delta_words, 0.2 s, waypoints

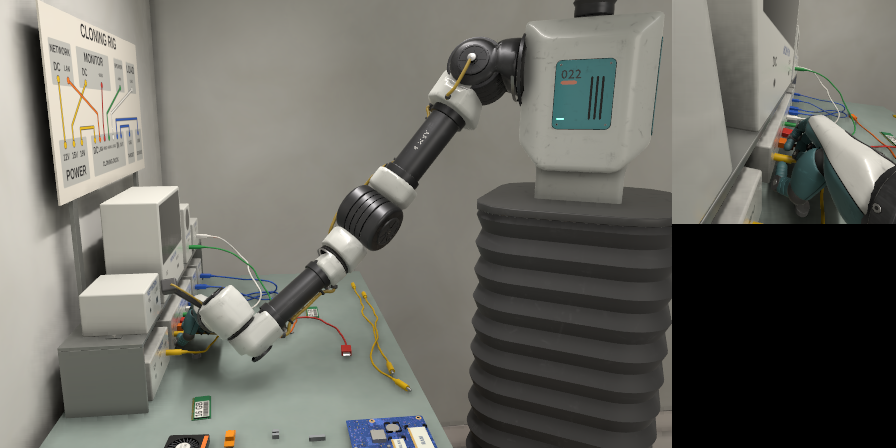R -313 443 1011, -59 77 26, 1 -31 95, 8, tips 18 30 107, 18 64 108, 6 43 74, -10 40 66, -21 39 59. Base. Camera 470, 0 21 98, 100 0 0

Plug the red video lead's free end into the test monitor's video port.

R right 3 up 5 away 1 tipaway 0 open 1t500500500i500500500m500500500r500500500l500500500
